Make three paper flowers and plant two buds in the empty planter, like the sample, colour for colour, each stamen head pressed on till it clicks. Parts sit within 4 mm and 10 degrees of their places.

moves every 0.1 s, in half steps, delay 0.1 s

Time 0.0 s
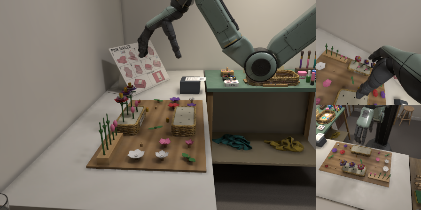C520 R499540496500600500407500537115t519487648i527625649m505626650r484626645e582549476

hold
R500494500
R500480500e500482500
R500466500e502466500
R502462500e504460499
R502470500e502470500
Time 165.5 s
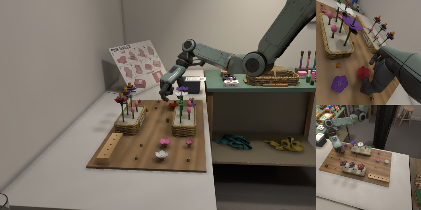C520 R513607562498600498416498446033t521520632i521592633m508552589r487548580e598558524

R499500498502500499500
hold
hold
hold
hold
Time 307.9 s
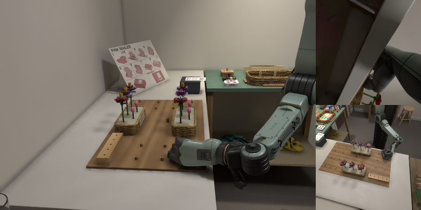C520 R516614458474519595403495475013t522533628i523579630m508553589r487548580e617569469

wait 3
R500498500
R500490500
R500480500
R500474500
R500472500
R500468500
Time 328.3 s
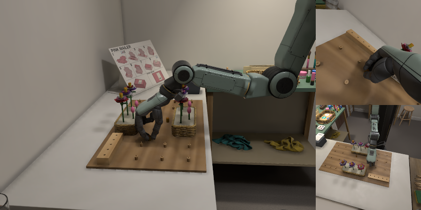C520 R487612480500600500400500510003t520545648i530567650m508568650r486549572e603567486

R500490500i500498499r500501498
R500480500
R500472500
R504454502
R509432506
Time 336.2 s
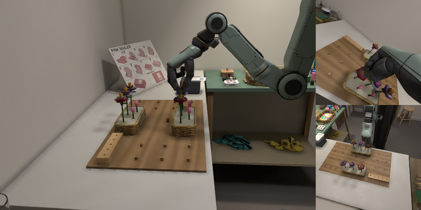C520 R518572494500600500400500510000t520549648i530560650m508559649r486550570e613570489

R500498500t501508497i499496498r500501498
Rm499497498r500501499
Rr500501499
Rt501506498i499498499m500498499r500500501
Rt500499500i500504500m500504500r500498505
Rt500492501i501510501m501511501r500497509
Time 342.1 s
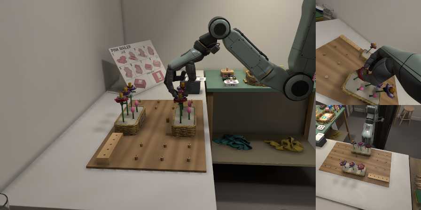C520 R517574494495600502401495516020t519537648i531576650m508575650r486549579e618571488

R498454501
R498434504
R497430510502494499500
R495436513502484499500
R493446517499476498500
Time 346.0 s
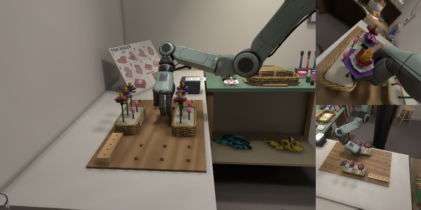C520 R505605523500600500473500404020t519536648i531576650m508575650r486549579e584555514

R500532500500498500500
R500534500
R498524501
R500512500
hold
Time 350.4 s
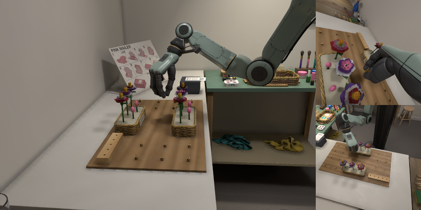C520 R503583524500600500412500453004t520544648i530566650m508567650r486551569e597563506

R514472492500536500500
R514472492500536500500
R516474491500536500500
R519476492500538500500
R520478491500538500500
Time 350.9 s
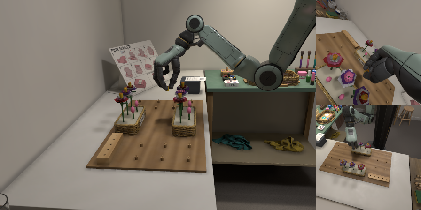C520 R507575521500600500401500487004t520544648i530566650m508567650r486551569e603566501

R522478489502536499500
R527476486502530499500
R536474482500524500500
R541480481499514498500
R539492482
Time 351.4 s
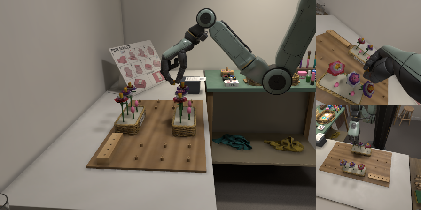C520 R515569518499600500401499516004t520544648i530566650m508567650r486551569e608568496

R528500488
R513502494
hold
hold
hold
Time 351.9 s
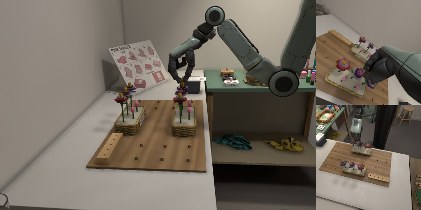C520 R520568515500600500401500517004t520544648i530566650m508567650r486551569e611569495

R500500500500502500500t499505499
hold
hold
hold
R498510490
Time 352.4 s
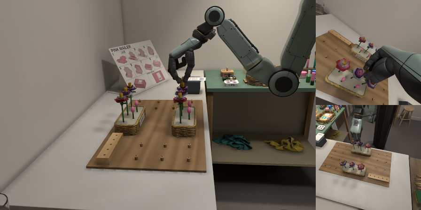C520 R520568515500600500402500518004t519544649i530566650m508568650r486551569e611569495

R498520480
R499524481
R499522491
R499520498
R500516500
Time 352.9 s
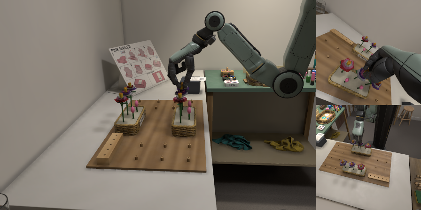C520 R520574512500600500402500518004t519544649i530566650m508568650r486551569e615570493

hold
R500502500
hold
hold
hold
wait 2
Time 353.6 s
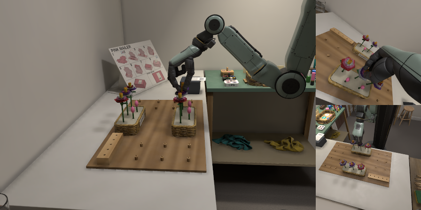C520 R520575512500600500402500518004t519544649i530566650m508568650r486551569e615570492

Rt500502499i500498499m500499499
Rt499500500i500499500m500499500
Rt500499500i500501500m500501500
hold
Rt500499500i500502500m500502500
Rt500499500i500502500
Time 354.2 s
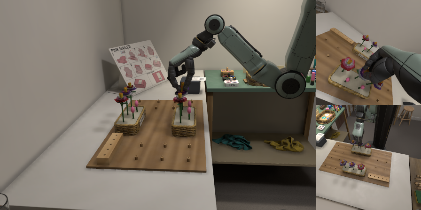C520 R520575512500600500402500518006t519542649i530567650m508569650r486551569e615570492

Rt500497500i500504500m500503500
Ri500503500
Rt500499500r500499504
Ri500501500r500499506
R500496500t501500500i500501500r500499507
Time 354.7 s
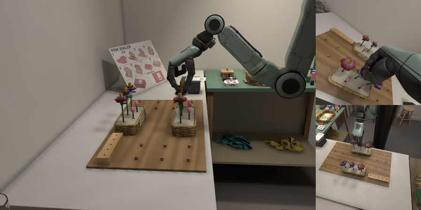C520 R520575512500600500402500518012t519540649i531571650m508572650r486550571e615570492

R500488500r500499506
R501482502r500499504
R503482500r500499503
R501486502
hold
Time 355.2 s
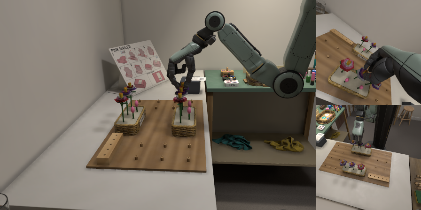C520 R520572512500600500402500518013t520540649i531572650m508572650r486548579e613570493

hold
hold
Rt500504500i500497500m500496500
Rt500505500i500496500m500495500
Rt500505500i500495500m500495500
Rt500505500i500495500m500495500
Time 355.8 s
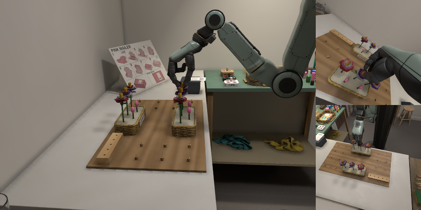C520 R520571512500600500402500518005t520544649i531568650m508568650r486548579e613570493

Rt500505500i500495500m500495500
Rt500505500i500495500m500495500
R502502499t500502499i500499499m500499499
R502508499t500506498i499497499m500497498r500500499
R500514500t501510497i499495499m500495498r500500496
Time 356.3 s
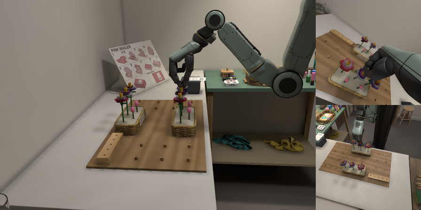C520 R520572512500600500402500518000t520549648i531563649m508563649r486548579e614570493

R500514500t501510497i499494499m500494498
R500512500t501507498i499496499m500496499r500500496
R500516500t501508497i499496498m499496498r500500497
R500516500t501509497r500500497
R501516502r500501497
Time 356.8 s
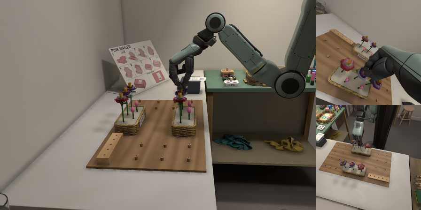C520 R520574512499600500402499518000t519551648i530562650m508561649r486548573e615570493

R501510502r500501497
R500502500r500501497
R500496500m500496498r500501497
R500490500
R498488501r500501498
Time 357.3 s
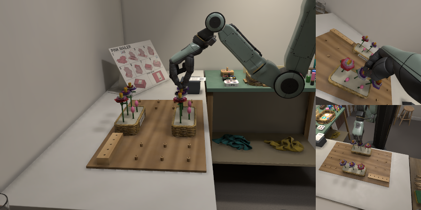C520 R520573512500600500402500518000t520551648i531562650m508561649r486550569e614570493

Rt501507498m500497499r500502498
Rt501508497m500496498
Rt501509497
hold
Rt501507498i499497499m500498499r500499501
Rt500499499i500503500m500504500r500498505
Rt500491500i501510500m500510500r500497511
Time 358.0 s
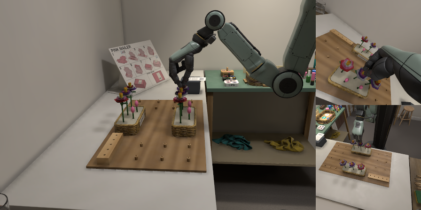C520 R520572512500600500402500518000t520551648i530563650m508562649r486551568e613570493

Rt500488500i501511500m500512500r500499509
Ri500508500r500499507
Rt500494501r500499504
Rr500499502
hold
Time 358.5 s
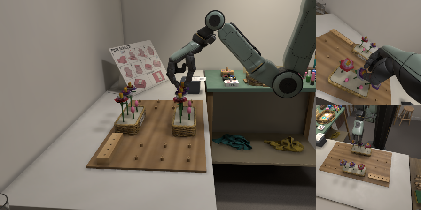C520 R520572512500600500402500518016t520539649i531573649m508574650r486548580e613570493

R502504499
R500510497
R499514498
R499514498
R499510498
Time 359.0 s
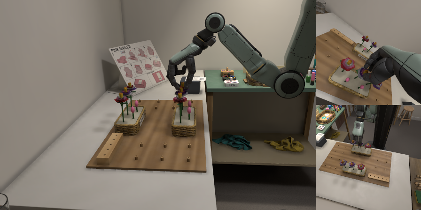C520 R520574512500600500402500518016t520538649i531573649m508574650r486548580e615570492

hold
R500502500
hold
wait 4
Rt500504500i500498501m500497501
R500500503t500506500i500496501m500496501
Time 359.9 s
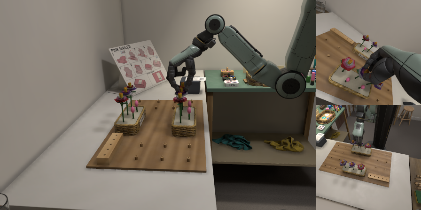C520 R520575512500600500402500518015t520539649i531573650m508574650r486548580e616570492

Rm500495500
Rt500505500i500493500m500494500
Rt500505500i500493500m500494500
R500498500t500500499m500499499
R500498500497500500500t500504498i499498498m500499498r500500499
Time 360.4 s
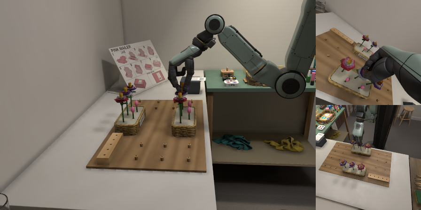C520 R520575512500600500402500518005t520543650i531566651m508568651r486548580e615570492

R500496497496500498500r500500498
R500494497494500499500r500500497
R500494497494500499500
R502496499
hold
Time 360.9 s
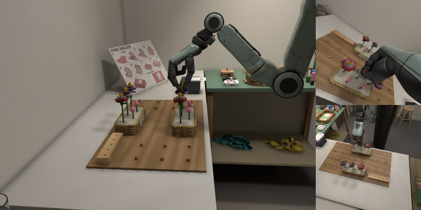C520 R520574511501600496402502518005t520544649i531567650m508568649r486548577e614570493

Ri500498500r500501499
hold
hold
hold
hold
R500506497499500498500
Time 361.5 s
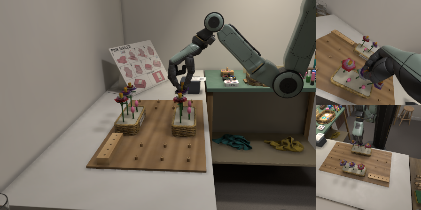C520 R520574511501600496402502518005t520543649i531567650m508568650r486549576e614570493

R500510497
hold
hold
R500500500
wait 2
Rt501503499m500499500
Rt500501500i500499500
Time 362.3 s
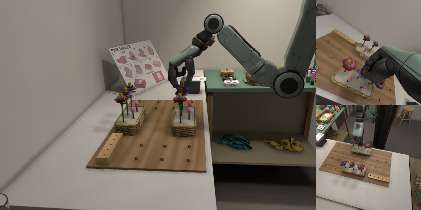C520 R520575511502600495402503518005t520543649i531567650m508568650r486549576e614570493

Rt500499500i500501500m500501500
hold
Rt500499500i500502500m500502500
Rt500499500
Rt500497500i500503500m500504500
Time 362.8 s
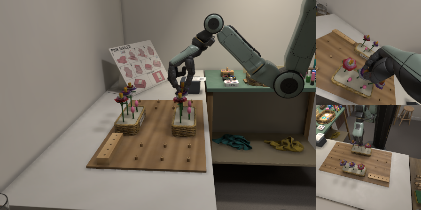C520 R520575511502600495402503518008t520542649i531569651m508570650r486549576e614570493

Rt500493500i500508500m500507500r500500501
Rt500491500i500511500m500509500r500499503
Rt500489500i500512500m500511500
Rt500490500i500510499m500510500r500499503
Rm500506500
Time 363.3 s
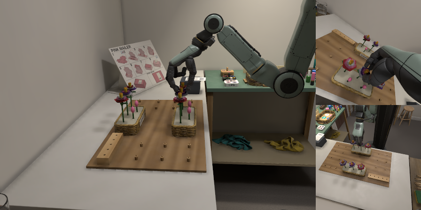C520 R520575511502600495402503518034t519530649i531583650m509583650r486548579e614570493

Rt500497500r500500501
hold
R500498500
R500486500
R500470503
R496458508
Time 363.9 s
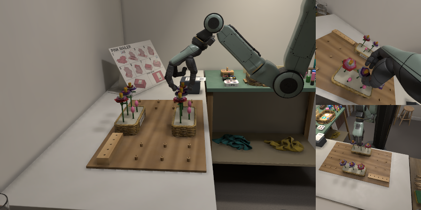C520 R520573511502600495402503517040t519527649i531586649m509585650r486548580e612570494

R490450514
R481442525
R474440533
R476454532
R481474525
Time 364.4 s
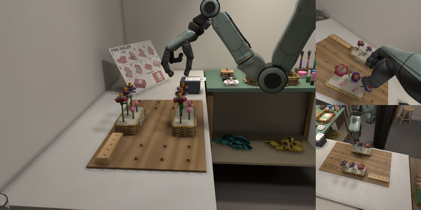C520 R516558517502600495402502517040t519527649i531586649m509585650r486548580e598565500

R490490514
hold
hold
hold
hold
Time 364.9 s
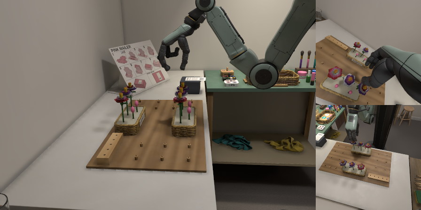C520 R514556520502600495402503518040t519527649i531586649m509585650r486548580e596564502

hold
hold
R509508489501500502500t500505500i500498500m500497500
R517518479t500506500i500494500m500493500
R523536469504500502500t500506500i500491500m500490500
R524548468507500503500t500505500i500491500m500495500
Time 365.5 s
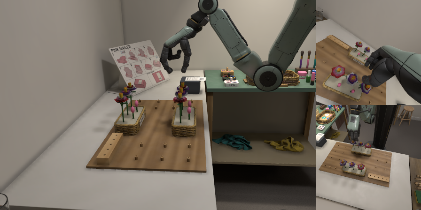C520 R517561516501600497402501518029t519532649i531580650m509579650r486548580e602566498

R520548473t500504500i499496500m500496500
R513536484503500500500t500504500i499497500
R505520494t500502499i499500500
Rt500506498i500497499m499496499r500501497
Rt500501500i500501500m499500500r501500500
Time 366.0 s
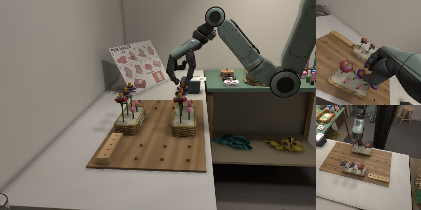C520 R520569512500600500402500518018t520537648i530575649m508575650r486548579e611569494

Rt500503500i500499500m500499500r500500499
Rt500505499i500498500m500498499r500500498
Rt501508498i500496499m500496498r500500496
Rt500498500i500502500m500501500r500500502
Rt500495502i500502501
hold
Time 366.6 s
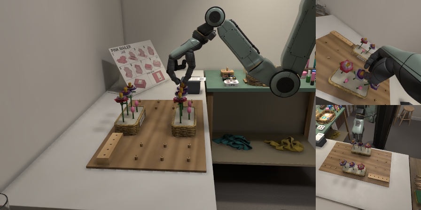C520 R520569512500600500402500518011t520542647i530574649m508573649r487548578e611569494

Rm500501501
R500502500t500499500
R500514500
R500524500
R501528502
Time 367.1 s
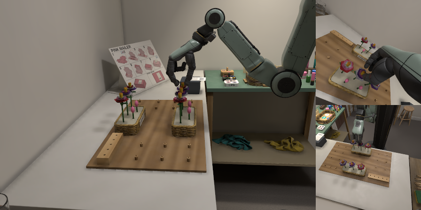C520 R520572512500600500402500518018t520538649i530575650m508575650r487549580e613570493

R501526502
R500516500
R500504500
hold
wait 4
R499500496t500503500i500496500m500496500
